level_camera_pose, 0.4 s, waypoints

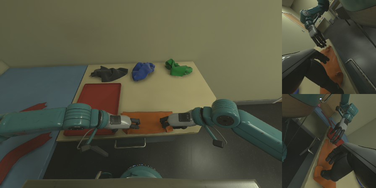R 135 469 181, -9 98 15, -98 -11 13, 30, tips 15 24 124, 21 69 125, 4 69 125. L -69 471 172, 8 99 15, -98 10 -17, 95, tips 15 8 124, 21 -102 126, 4 -102 125. Base. Head 0 52. Camera 1327, 0 78 62, 100 0 0
R534617295491598515402489513030t500500500i500500500m500500500 L483618293508599515402510483095t500500500i500500500m500500500 B500500500 E500500

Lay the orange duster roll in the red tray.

R546611305498600508417494555031m500501500 L483613301500600508420505440095t500499500
